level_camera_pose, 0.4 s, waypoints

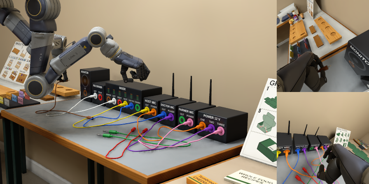R -6 292 1620, 16 97 18, 99 -15 -8, 12, tips 17 28 106, 17 66 107, 6 43 74, -10 40 66, -21 39 60. L -386 392 2176, 31 95 -6, 62 -25 -74, 0, tips 16 -36 105, 19 -57 108, 6 -45 62, -10 -43 56, -22 -42 51. Base. Camera 504, 0 20 98, 100 0 0
R499573655516597518599485492012t500500500i500500500m500500500r500500500l500500500 L403598794531595494562475426000t500500500i500500500m500500500r500500500l500500500 B500500500

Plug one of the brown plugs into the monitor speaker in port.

Rr500500499l499500499 L411612793534594492561471427000t503478485i506524480r500501500l501500500
